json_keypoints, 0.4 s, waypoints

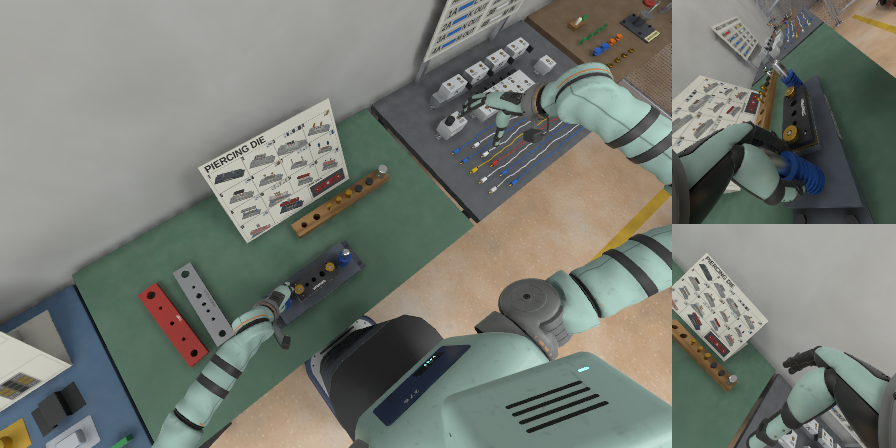R 376 -440 1304, 0 0 -100, 100 0 0, 81, tips 13 -10 103, 20 89 104, 5 90 105. L 378 106 934, 0 1 -100, -49 87 0, 31, tips 13 -17 104, 20 -60 105, 5 -61 105. Base. Camera 243 118 1844, 24 -28 -93, -61 -79 8
{"right": {"points": [376.3, -440.3, 1423.5, 326.1, -440.3, 1303.5, 426.7, -440.3, 1303.5], "thumb": [12.6, -10.4, 103.3], "index": [19.9, 88.9, 104.3], "middle": [5.3, 89.6, 105.3]}, "left": {"points": [378.5, 105.3, 1053.7, 365.9, 128.2, 933.8, 390.9, 83.7, 933.5], "thumb": [13.3, -16.7, 104.3], "index": [19.9, -59.8, 105.1], "middle": [5.4, -60.9, 105.0]}, "base": [0.0, 0.0, 0.000]}

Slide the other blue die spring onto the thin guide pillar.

{"right": {"points": [376.4, -440.3, 1423.4, 326.1, -440.3, 1303.4, 426.7, -440.3, 1303.4], "thumb": [12.6, -10.3, 103.3], "index": [20.0, 88.9, 104.3], "middle": [5.4, 89.6, 105.3]}, "left": {"points": [377.9, 104.9, 1052.5, 363.7, 131.0, 932.6, 392.2, 80.3, 932.4], "thumb": [13.1, -13.2, 104.6], "index": [20.1, -63.7, 105.1], "middle": [5.4, -64.8, 105.0]}}
